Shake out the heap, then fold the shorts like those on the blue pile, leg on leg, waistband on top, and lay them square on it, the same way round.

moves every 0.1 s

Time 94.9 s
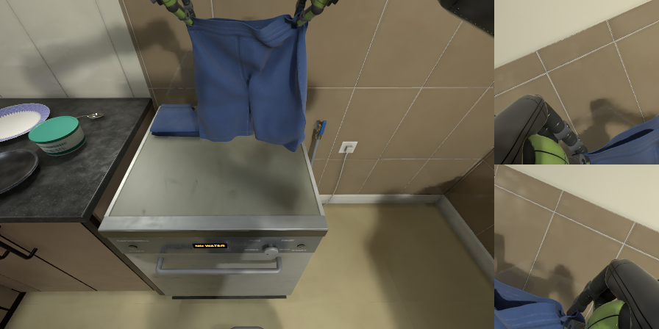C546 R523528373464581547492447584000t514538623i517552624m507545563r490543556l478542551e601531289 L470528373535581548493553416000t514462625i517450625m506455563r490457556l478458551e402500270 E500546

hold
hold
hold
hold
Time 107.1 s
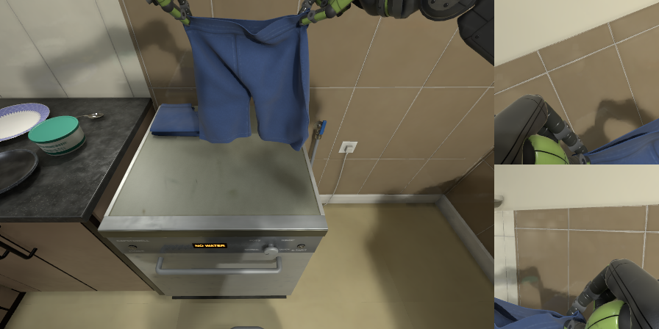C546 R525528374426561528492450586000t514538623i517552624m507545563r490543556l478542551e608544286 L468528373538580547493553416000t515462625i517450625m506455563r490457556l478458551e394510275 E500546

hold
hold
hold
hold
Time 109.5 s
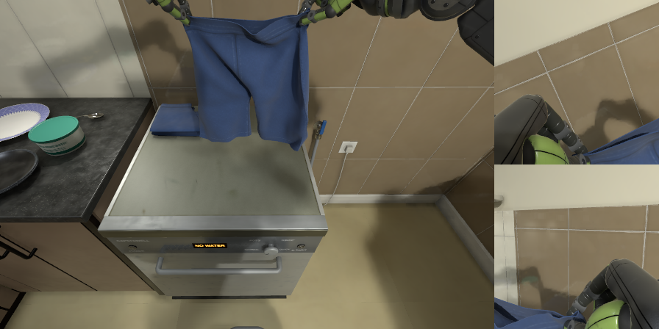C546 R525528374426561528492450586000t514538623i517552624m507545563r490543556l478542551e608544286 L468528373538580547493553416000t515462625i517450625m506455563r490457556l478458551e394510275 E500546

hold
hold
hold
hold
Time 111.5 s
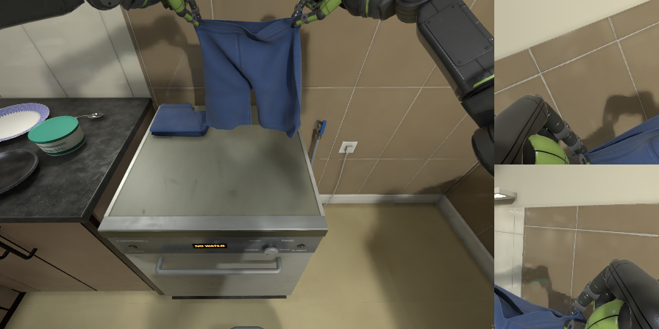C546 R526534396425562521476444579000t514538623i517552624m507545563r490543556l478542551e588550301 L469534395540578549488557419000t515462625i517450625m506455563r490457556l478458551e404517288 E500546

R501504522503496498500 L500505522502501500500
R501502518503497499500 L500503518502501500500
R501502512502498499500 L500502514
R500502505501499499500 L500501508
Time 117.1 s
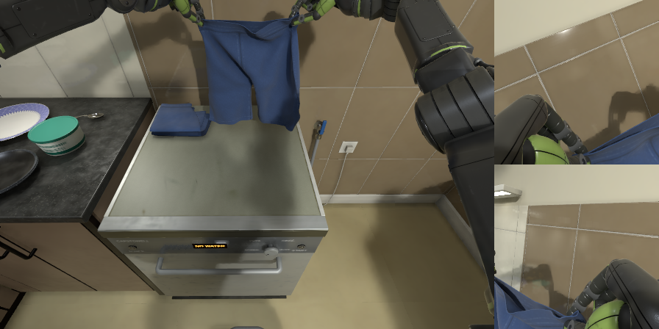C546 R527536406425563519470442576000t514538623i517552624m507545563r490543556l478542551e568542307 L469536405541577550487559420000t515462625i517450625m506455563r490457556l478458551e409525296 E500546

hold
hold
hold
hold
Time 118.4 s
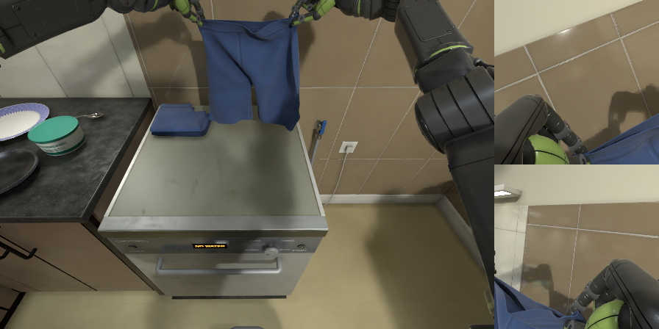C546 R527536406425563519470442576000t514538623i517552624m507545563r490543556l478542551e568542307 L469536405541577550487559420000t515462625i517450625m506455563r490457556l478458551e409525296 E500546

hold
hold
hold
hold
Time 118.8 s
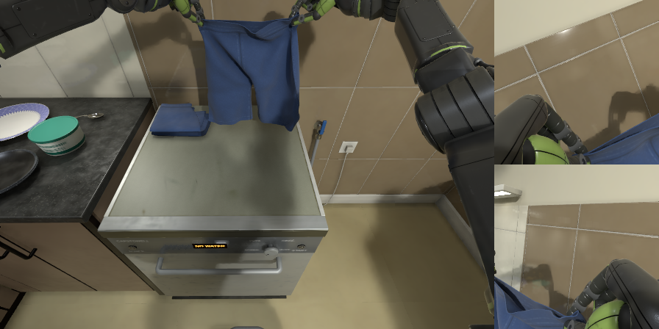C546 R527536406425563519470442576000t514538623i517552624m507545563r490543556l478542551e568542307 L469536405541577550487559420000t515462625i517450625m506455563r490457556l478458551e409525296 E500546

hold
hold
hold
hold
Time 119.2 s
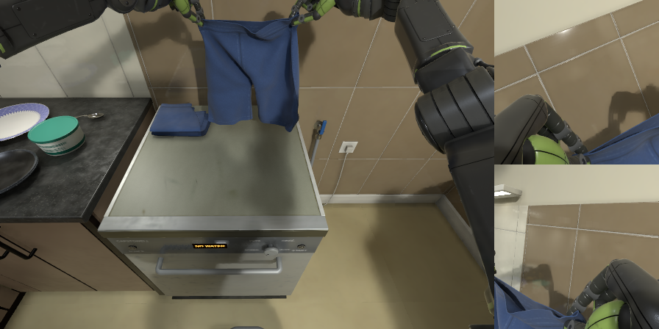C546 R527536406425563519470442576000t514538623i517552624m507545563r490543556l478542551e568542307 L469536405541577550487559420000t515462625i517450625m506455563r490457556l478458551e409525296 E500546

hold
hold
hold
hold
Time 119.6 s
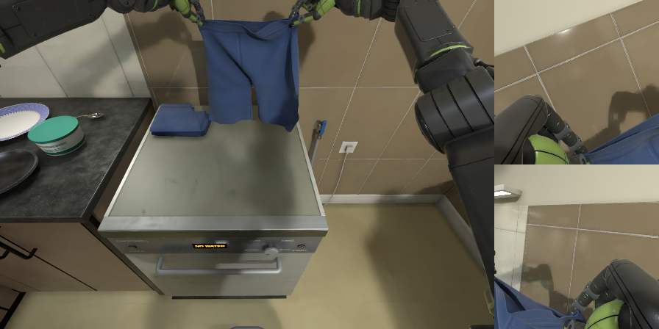C546 R527536406425563519470442576000t514538623i517552624m507545563r490543556l478542551e568542307 L469537405541577550487559420000t515462625i517450625m506455563r490457556l478458551e409525296 E500546

hold
hold
hold
Li508537476
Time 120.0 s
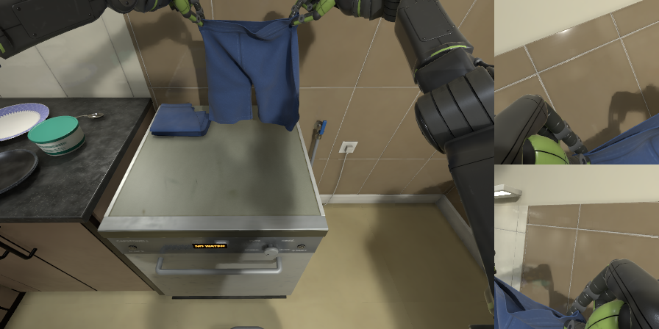C546 R527536406425563519470442576000t514538623i517552624m507545563r490543556l478542551e568542307 L469536405541577550487559420000t515462625i517450625m506455563r490457556l478458551e409525296 E500546

hold
hold
hold
hold
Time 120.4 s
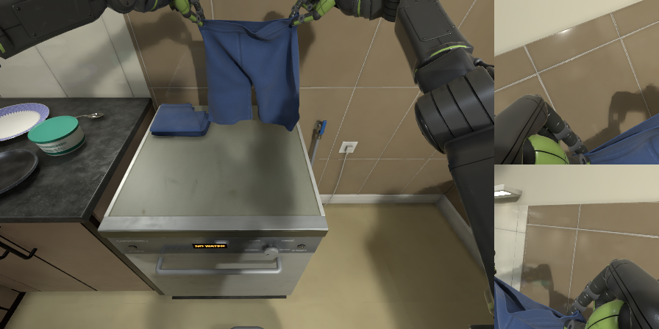C546 R527536406425563519470442576000t514538623i517552624m507545563r490543556l478542551e568542307 L469536405541577550487559420000t515462625i517450625m506455563r490457556l478458551e409525296 E500546

hold
R501499499501501499500 L502499501
R503500502501503499500 L504499504501499501500
R504500505501505499500 L505500507501498501500
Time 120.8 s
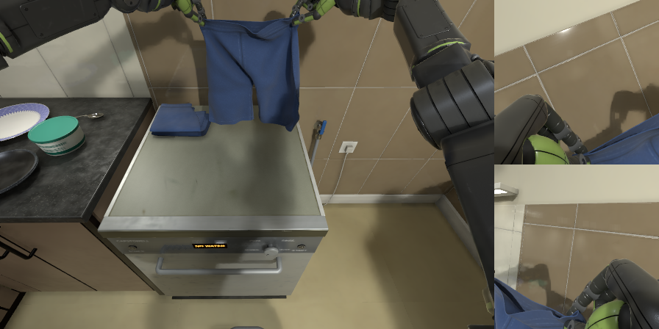C546 R527536408426564522472441576000t514538623i517552624m507545563r490543556l478542551e566540307 L470537407540577551487559421000t515462625i517450625m506455563r490457556l478458551e411525296 E500546

R507502507501507498500e501503499 L506500509501497501500
R508503509502510498500e514511501 L508503511501496501500
R509505510502512497500 L509504512502496502500
R509509508502514497500 L508507511502495502500e522500508
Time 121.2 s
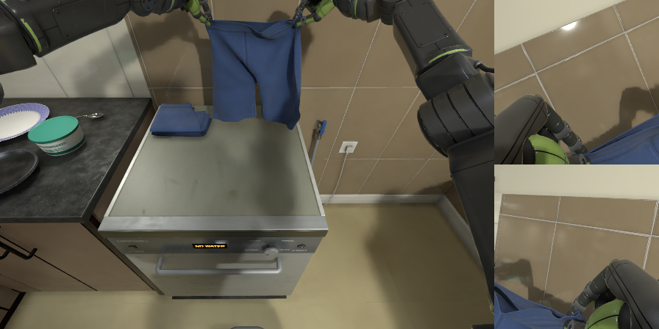C546 R531539413433566534481441578000t514538623i517552624m507545563r490543556l478542551e570544307 L473539413536577554490560421000t515462625i517450625m506455563r490457556l478458551e418525299 E500546

R507510506503515497500 L506509510502494503500e522497506
R504512503503514497500 L504510505502494503500e516498504
R501513499502511497500 L501513500501495502500
R498518494500507498500 L497517494
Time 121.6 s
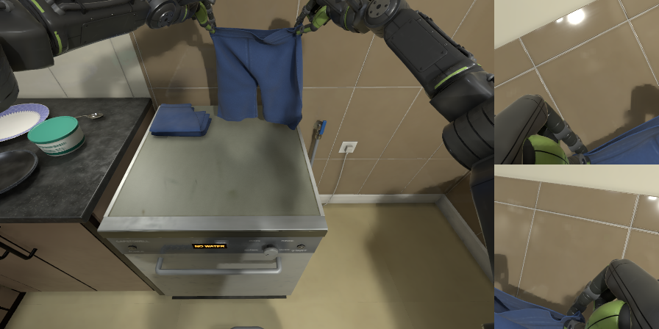C546 R532545415443567547493439579000t514538623i517552624m507545563r490543556l478542551e581549304 L474544416529577557494561421000t515462625i517450625m506455563r490457556l478458551e423524301 E500546

R496521490499503499500 L495521490499499500500
R496524486498501500500 L493523487498500500500
R496525484498500500500 L494525484497500500500
R496523483498500500500 L494525482497500500500
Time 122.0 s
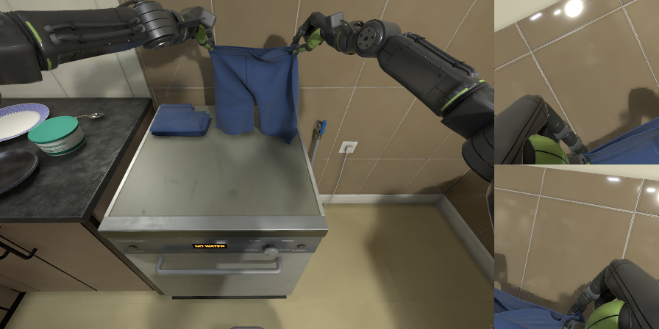C546 R530554411443568546494440580000t514538623i517552624m507545563r490543556l478542551e589552301 L473553411529578555494559420000t515462625i517450625m506455563r490457556l478458551e417526300 E500546

R496521482497500500500 L494523481
R495519480497500500500 L494521480498500501500
R495519479497500499500e513499492 L493520479497500501500
R496519477497500499500e513499492 L494519478497500500500
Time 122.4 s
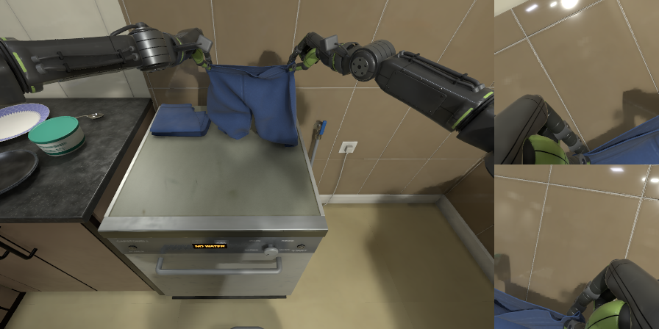C546 R528564403443570543493444582000t514538623i517552624m507545563r490543556l478542551e596553297 L470564403528580553494556418000t515462625i517450625m506455563r490457556l478458551e408531298 E500546

R496518476497500500500 L494519476497500500500
R496519476497500500500 L494520476496500500500
R496518475497500499500 L495518476497500500500
R497518475497500499500 L495519475497500500500
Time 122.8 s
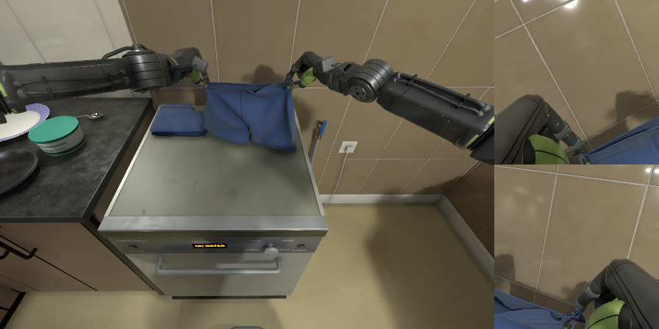C546 R526572393443572540493447585000t514538623i517552624m507545563r490543556l478542551e602556293 L469572393528582549494553416000t515462625i517450625m506455563r490457556l478458551e401534295 E500546

R497518476497501499500 L495519475497500501500e487506493
R498519477497501499500 L496518476497500501500e490504494
R499519477497501499500 L497518477497500500500
R499518477497501498500 L497519478497500500500
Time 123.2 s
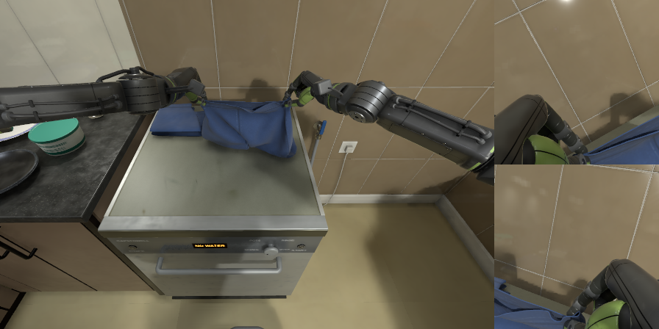C546 R525581383445574538493451587000t514538623i517552624m507545563r490543556l478542551e606563289 L467580384528584546494550413000t515462625i517450625m506455563r490457556l478458551e395537292 E500546

R499517478497501497500 L498518478497500501500
R498517479497501497500 L498518478497500501500
R499518478497501497500 L497518478496500500500
R499518478498501497500 L498518478497500500500
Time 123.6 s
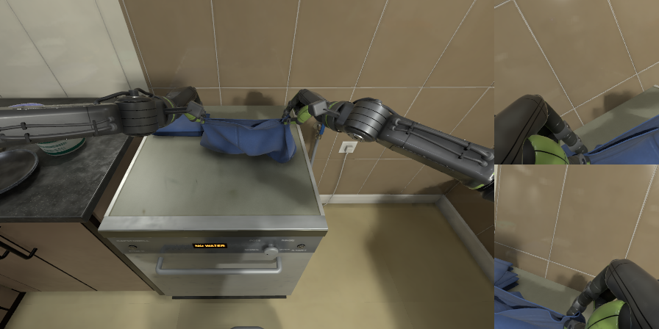C546 R524589374448578536493455589000t514538623i517552624m507545563r490543556l478542551e609567286 L467589375528586542493546411000t515462625i517450625m506455563r490457556l478458551e391542289 E500546

R499518478498501497500 L498518478497500500500e493506495
R499518478497501497500 L498518478497500501500
R499518478497501497500 L498517478497500501500
R499517478497502497500e504505494 L498518477497500500500
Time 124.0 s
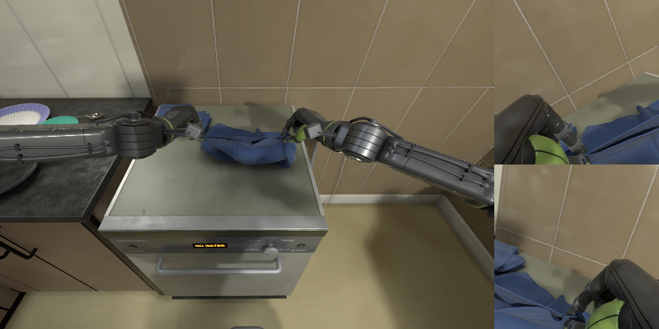C546 R524597365452581534493458590000t514538623i517552624m507545563r490543556l478542551e611572282 L466597366527588539493542410000t515462625i517450625m506455563r490457556l478458551e387545287 E500546

R499517478497502497500e504505494 L499518477497500500500
R499517477498501497500e504506493 L499518478497500501500
R500517477498501497500 L499518478497500501500
R500517477497501498500 L499517477497500500500
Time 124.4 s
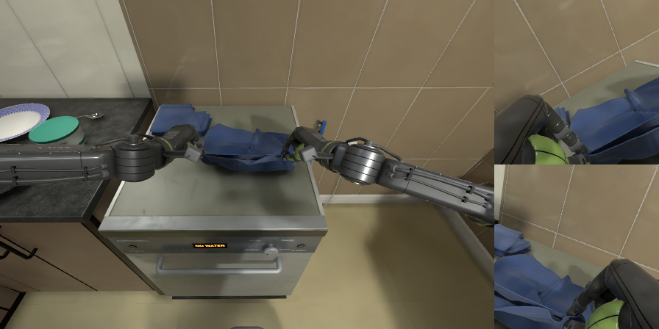C546 R523605356456584532493461592000t514538623i517552624m507545563r490543556l478542551e613574279 L466605356527589535493539408000t515462625i517450625m506455563r490457556l478458551e385549285 E500546

R501517477497500499500 L500517477497500500500
R501517477497500499500 L500516477497500500500
R500516477497500499500 L500516477497500501500e497507497
R500516477497500499500 L499517476497500501500e497506497
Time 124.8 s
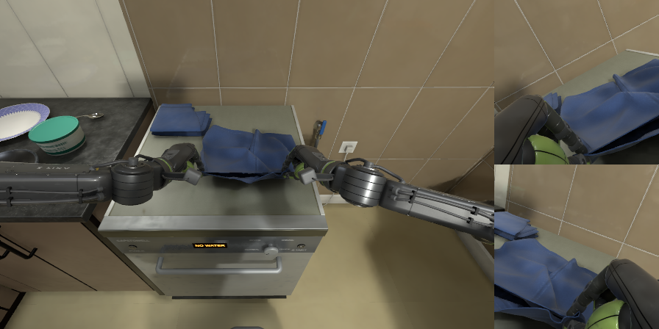C546 R523613347457586528493465594000t514538623i517552624m507545563r490543556l478542551e615577275 L466612347527591532493535406000t515462625i517450625m506455563r490457556l478458551e383553283 E500546

R501516476497500500500 L500516476497500500500e497507497
R501516477497500500500 L500515477497500500500e497506498
R501517477497500499500 L500517477497500501500
R501514479498500499500 L500515479498501501500
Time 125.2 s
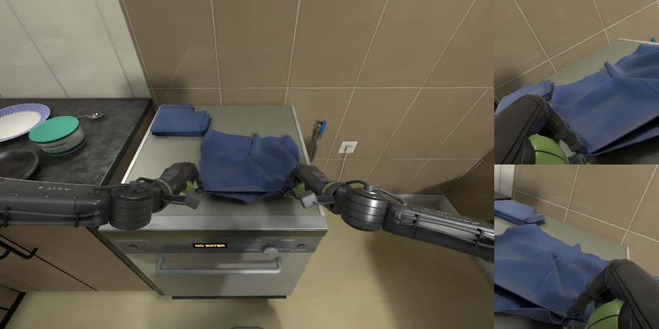C546 R524620337458587525493469595000t514538623i517552624m507545563r490543556l478542551e616581271 L466620337526592528493531405000t515462625i517450625m506455563r490457556l478458551e382556282 E500546

R500512481498500500500 L499513481498500500500
R500510484498500500500 L499509484498500500500
R501508486498500500500 L499507487498500500500
R501505490 L500506490
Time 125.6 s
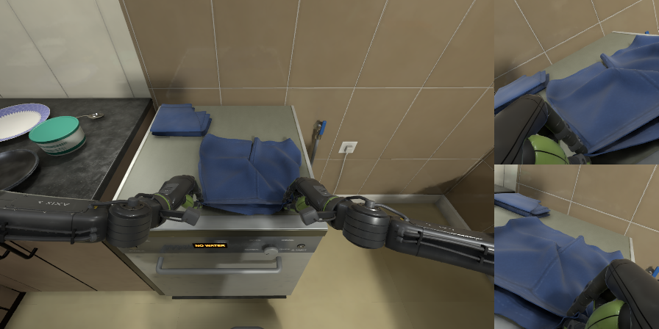C546 R524625331457587523493472596000t514538623i517552624m507545563r490543556l478542551e617583268 L466624331527593526493528404000t515462625i517450625m506455563r490457556l478458551e381560281 E500546

R501504493 L500504492
hold
R500500498
Li508537476
hold
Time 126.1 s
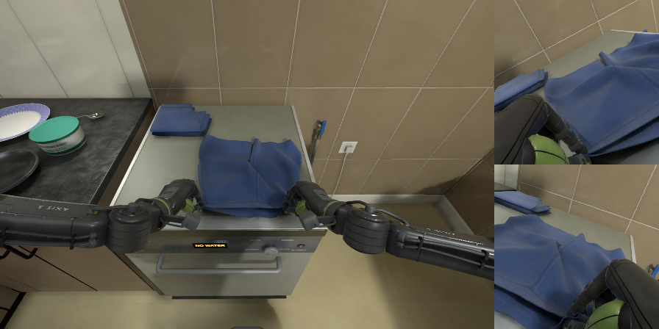C546 R524626329457588523493472596000t514538623i517552624m507545563r490543556l478542551e618584267 L466625330527593525493528404000t515462625i517450625m506455563r490457556l478458551e381561280 E500546

L499499499499500501500
R501500497499500499500 L499501497
R501502495498500498500 L500502495499500500500
R501503494 L499503494498500500500
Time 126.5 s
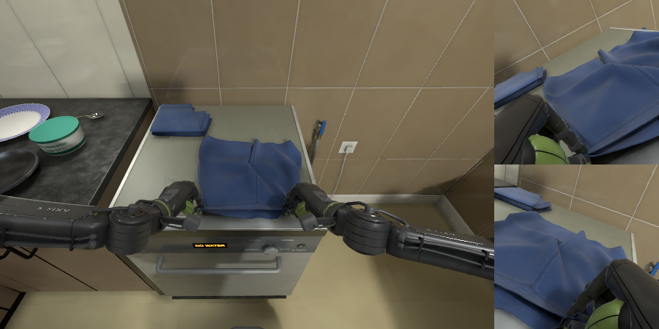C546 R524627328459589521492474596000t514538623i517552624m507545563r490543556l478542551e618584267 L466626328527593524492527404000t515462625i517450625m506455563r490457556l478458551e381561280 E500546

R500502494499500498500e500498502 L499503494
R501503494499501498500e500498502 L499503494499500500500
R501502494499501498500 L499503494498500500500
R501501496
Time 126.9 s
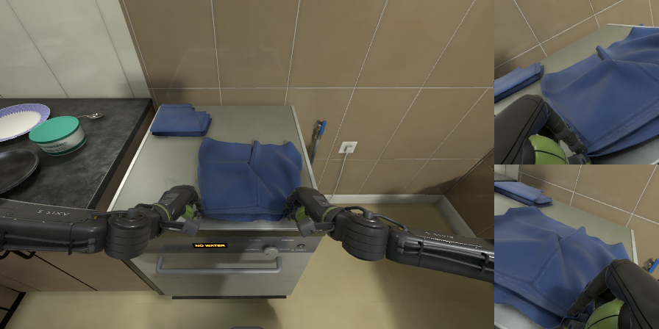C546 R524628326460590520493475597000t514538623i517552624m507545563r490543556l478542551e617583268 L466628326527594522492525403000t514462625i517450625m506455563r490457556l478458551e380562280 E500546

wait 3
Rt505532484i506472483m500500501r499500500
R501499500t503513494i502490494m500498503r500499502l500499501
Rt501490501i499513501m500498508r500498505l501498506
Rt500481501i498521501m500499509r500498509l500498505
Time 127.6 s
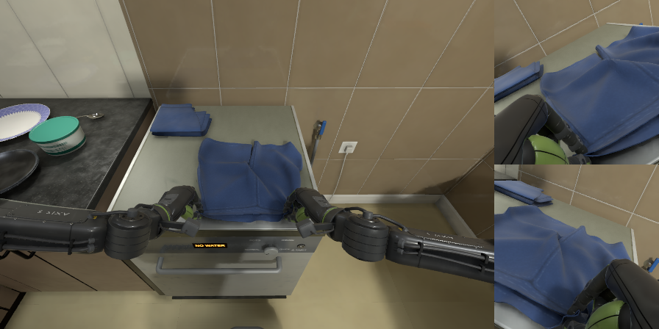C546 R524629326461590520493475597000t515537623i517555624m507543567r490541558l478540553e617584268 L466628326527594521492524403000t514462625i517450625m506455563r490457556l478458551e380562280 E500546

Rt500479501i498523501l500499503
Rt500488500i499513500m499501503l500500502 L500499499
Rt500495500i500503500m500500502r500500502
Rm500500501l501500502
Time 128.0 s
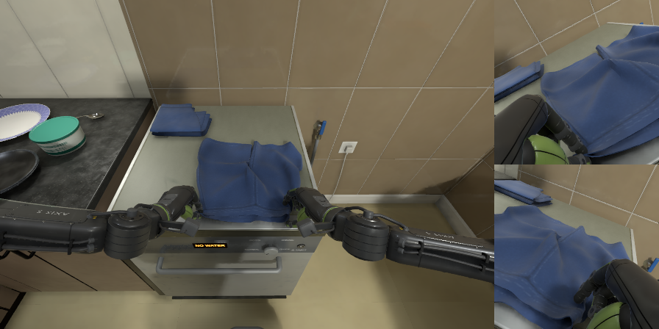C546 R524628326461590520493475597025t515520624i515576625m506543574r490540566l478539558e618583268 L466628326526594521492524403000t514462625i517450625m506455563r490457556l478458551e380562280 E500546

Ri500498501
Rl500500502
Rt500503500i500498500l500500501
Rt500508499i500493498m500500498r500500497l500500499
Ri500494499m500500497l501500497
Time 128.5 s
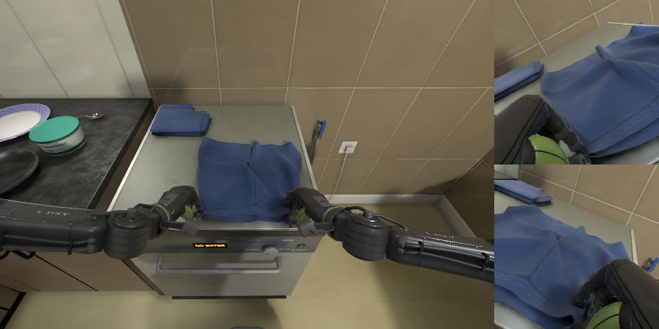C546 R524629326461590520493475597017t515525623i515570624m506543573r490540565l479539558e617583268 L466628326526594521492524403000t514462625i517450625m506455563r490457556l478458551e380562280 E500546

Rt500497501i500502501m500500501r500500501l500500501
Ri500505501r500500502l500500502
hold
Rt500496500
hold
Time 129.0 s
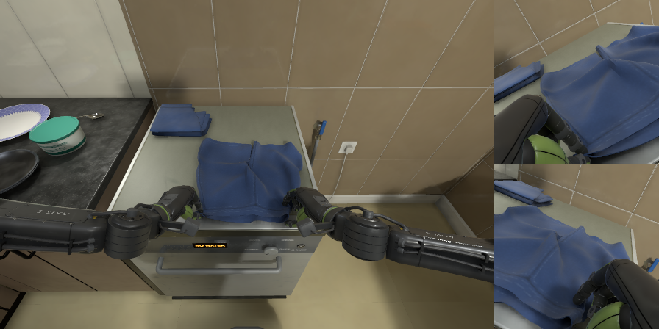C546 R524628326461590520493475597023t516521624i515574625m506543574r490540566l478539560e617583268 L466628326526594521492524403000t514462625i517450625m506455563r490457556l478458551e380562280 E500546

Rt499497500
Rt499497500
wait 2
R501496497499499499500t499487500i500509500
R502493495498499498500t499485500
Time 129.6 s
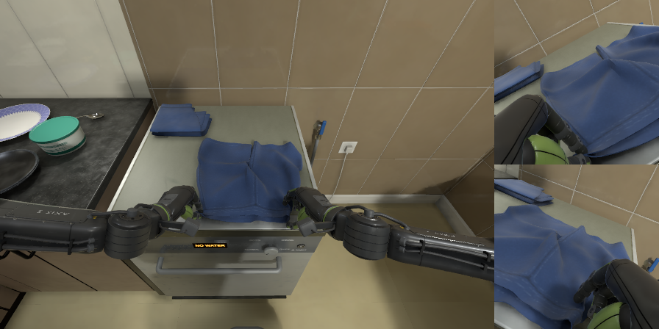C546 R524628325462590519492476597033t515513624i515579625m506543574r490540566l478539560e618583268 L466628326526594521492524403000t514462625i517450625m506455563r490457556l478458551e380562280 E500546

R503489493498499498500t500490500
R505487493497499497500t501500500
R507483494497499496500
R509480495496498495500t500503500
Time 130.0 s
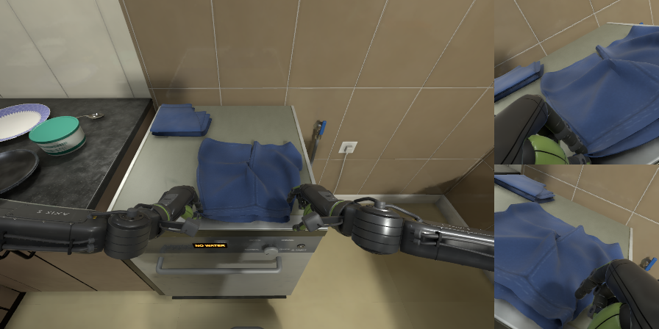C546 R527622323466593514489481598039t515509624i515583625m506543574r490540566l478539560e619578268 L466628326526594521492524403000t514462625i517450625m506455563r490457556l478458551e380562280 E500546

R511477498496496493500t500502500
R513475501496494492500
R514474502496493493500
R515474504497493493500
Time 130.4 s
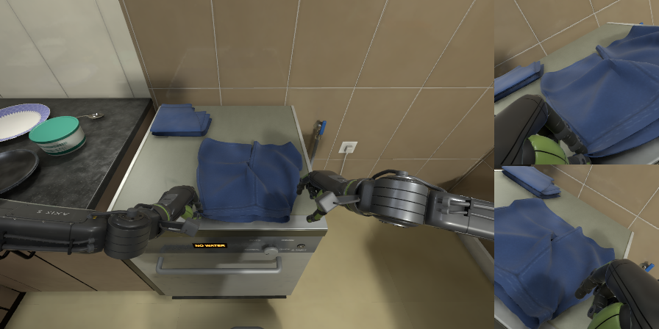C546 R532613323474596507481487597037t515511624i515583625m506543574r490540566l478539560e622569267 L466628326526594521492524403000t514462625i517450625m506455563r490457556l478458551e380562280 E500546

R516475507497494492500
R517476510496494492500
R516478512497494493500
R514480512497495494500
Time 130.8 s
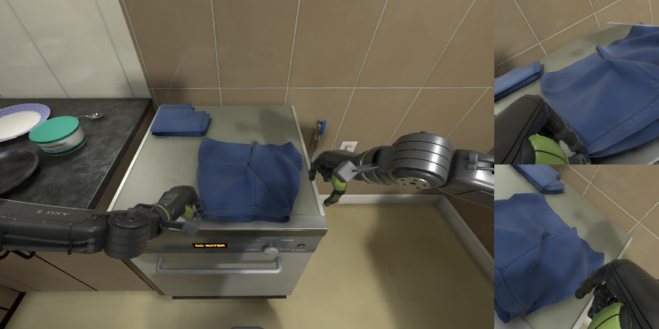C546 R540603327485599501471494596037t515511624i515583625m506543574r490540566l478539560e623563267 L466628326526594521492524403000t514462625i517450625m506455563r490457556l478458551e380562280 E500546

R512484511498496495500
R510487510498496496500
R508490508499497497500e500492502
R505492507499498498500
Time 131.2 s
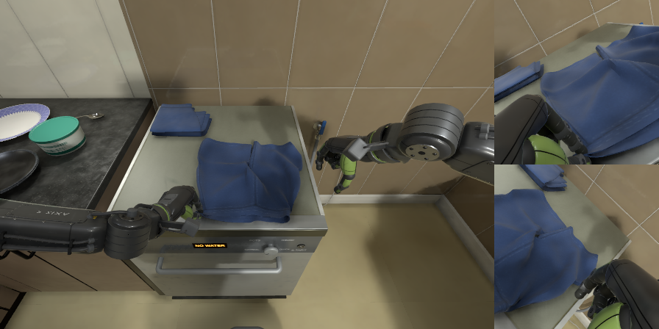C546 R545598332491600498465499594037t515511624i515583625m506543574r490540566l478539560e622559269 L466628326526594521492524403000t514462625i517450625m506455563r490457556l478458551e380562280 E500546

R503496503
hold
R500499499
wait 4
R499499500
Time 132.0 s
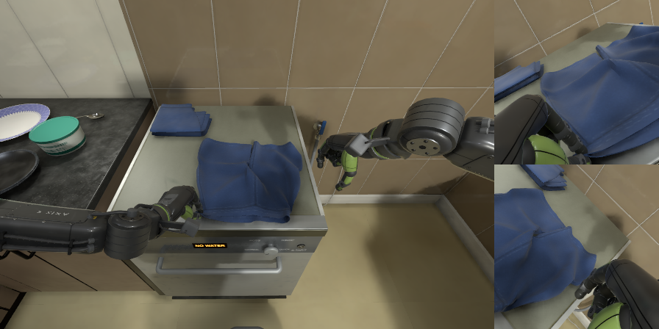C546 R545597332492600497465500594037t515511624i515583625m506543574r490540566l478539560e622559269 L466628326526594521492524403000t514462625i517450625m506455563r490457556l478458551e380562280 E500546

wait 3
Lt505464481i507533480m500500501r500500501l500500501
Lt502484492i502512493m500501505r500501502l500500503
Lt501509499i499485501m500502508r500501505l501502506
Lt501517500i498476501m500500506r500502505l501502507
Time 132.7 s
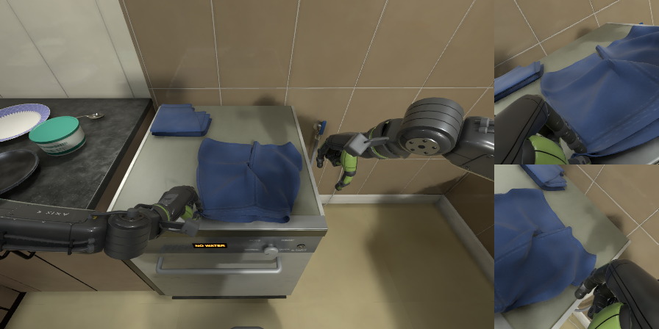C546 R545597333492600497465500594037t515511624i515583625m506543574r490540566l478539560e622559269 L466628326526594521492524403000t514463624i517449625m506456566r490458558l478458553e380562280 E500546

Lt501519500i499476500m500499504
Lt500511500i499488499m500500502r500500502l500501503
Lt500503500i500498500m500500502r500500502
Lm500500503r500500502
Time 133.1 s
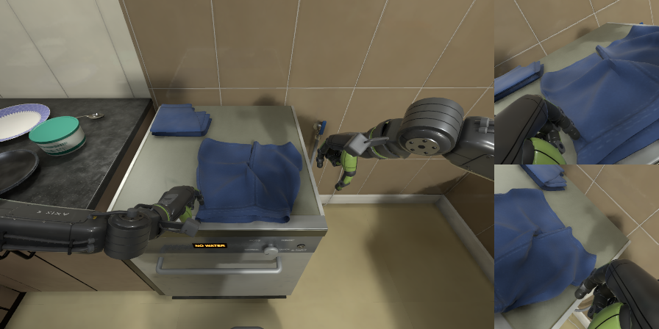C546 R545597333492600497465500594037t515511624i515583625m506543574r490540566l478539560e622559269 L466628326526594521492524403024t515480624i515426625m506456573r490459563l478461559e380562280 E500546

Lm500500502r500500502
Lr500500502
hold
Lr500501501
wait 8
L497492497499505502500
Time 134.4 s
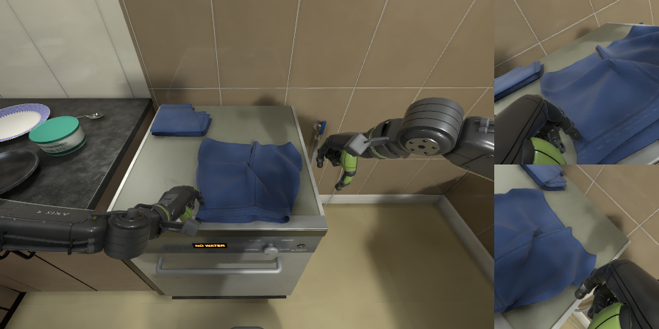C546 R545597333492600497465500594037t515511624i515583625m506543574r490540566l478539560e622559269 L466628326526594521492524403023t515480624i515426626m506456574r490460566l478461559e380562280 E500546

L495486494498509503500
R500499498 L494484493498511504500e490479489
L494485493498511504500e492479488
L494484494498511504500
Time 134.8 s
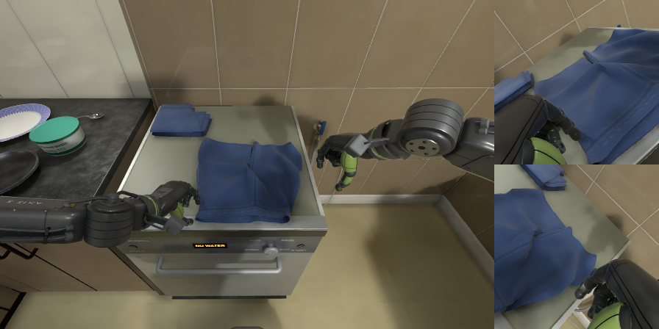C546 R545598332492600497465500594037t515511624i515583625m506543574r490540566l478539560e622559269 L463622323523596514475520405023t515480624i515426626m506456574r490460566l478461559e376555275 E500546

L495485494497510503500
L497490496498507502500
hold
hold
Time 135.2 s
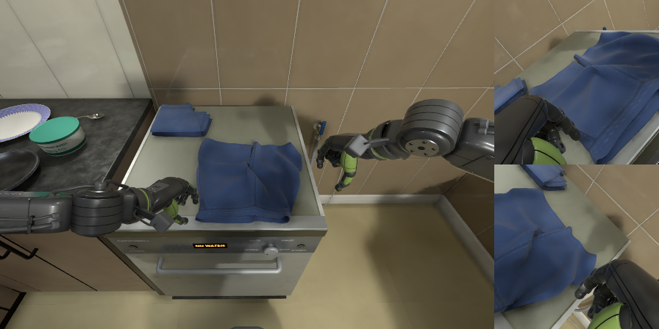C546 R545598332492600497465500594037t515511624i515583625m506543574r490540566l478539560e622559269 L462619322522597510467517407023t515480624i515426626m506456574r490460566l478461559e375550272 E500546

hold
hold
R498500498501499500500t500505500i500495500 Lt500495500i500506500
R495501498501498500500 L500498499500502501500
R493503497500496499500i500495500 L501497500500503501500t500495500i500507500
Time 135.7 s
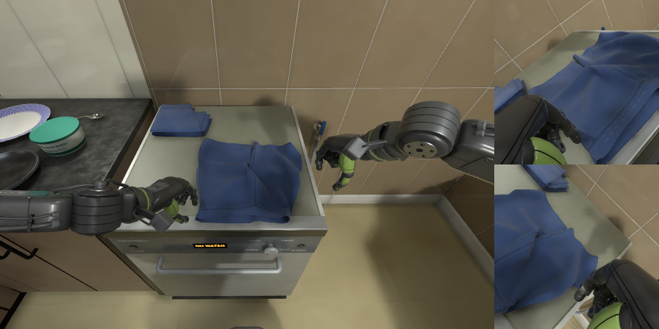C546 R544598332492600497463499593031t515515624i515579625m506543574r490540566l478539560e622559270 L462619322521597510465517408017t515475624i515431626m506456574r490460566l478461559e375549272 E500546

R491504496500494499500t500504500i500495500 L501496501500504501500t500496500i500507500
R489506495501493499500i500495500 L502496501500505502500t500496500i500507500e500500500
R487507494501491500500t500504500i500495500 L502496501500507502500t499496500i500507500
R486508493501490499500t500504500i500495500 L503496501500508502500t500496500i501507500
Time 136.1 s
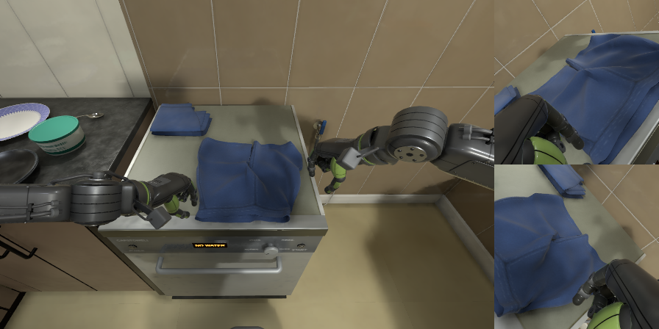C546 R539601330494600497452499588024t515519624i515573625m506543574r490540566l478539560e621560272 L463617323520598508457516411008t515471624i516440626m506456574r490460566l478461559e375548272 E500546

R484508493501489499500t500504500i500495500 L504495502500508502500t500496500i501507500e503493504
R483509493501488499500t500504500i500495500 L504497502500508503500t500495500i501507499e502496504
R484510493501488499500t500504500i500495500 L504497502500509503500t500495500i501506499e504496505
R485510493501488499500t500504500i500495500 L504497502500509503500t500495500e504496505
